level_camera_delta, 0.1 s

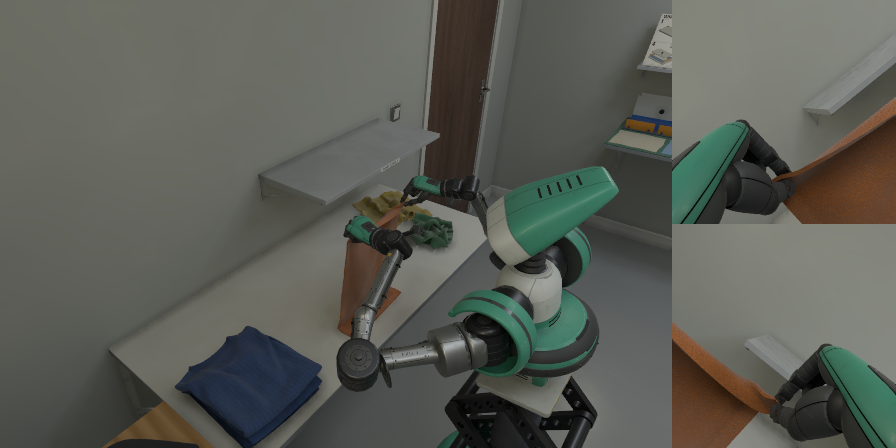R 216 783 1391, -55 79 28, -70 -62 36, 0, tips 16 40 124, 17 53 126, 6 45 63, -10 43 56, -22 42 51. L 39 783 1177, -36 79 50, 47 62 -63, 0, tips 13 -42 124, 17 -52 126, 6 -45 63, -10 -43 56, -22 -42 51. Base. Camera 1170, -1 53 85, 100 2 0

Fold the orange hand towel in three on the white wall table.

R480524518501501501500t503525489i505471486m500500500r500500500l500500500 L479523516501499501501t506475488i506527487m500500500r500500500l501500500 B500500500
